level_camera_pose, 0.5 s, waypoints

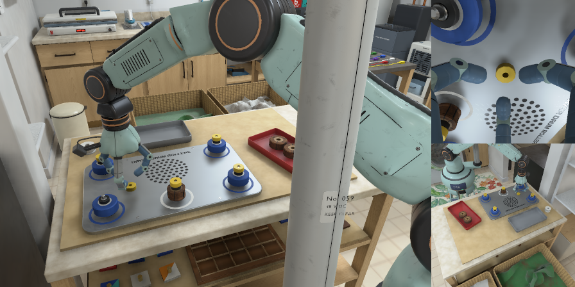R -223 468 626, 0 100 -1, -8 1 100, 40, tips 0 -28 132, 24 14 133, -24 14 133. Base. Camera 524, 0 50 86, 100 0 0
R444617406500600499492501600040t500500500i500500500m500500500 B500500500

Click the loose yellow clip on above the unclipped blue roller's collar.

R445621409500600500492500600040t500500501i501500499 B499500500
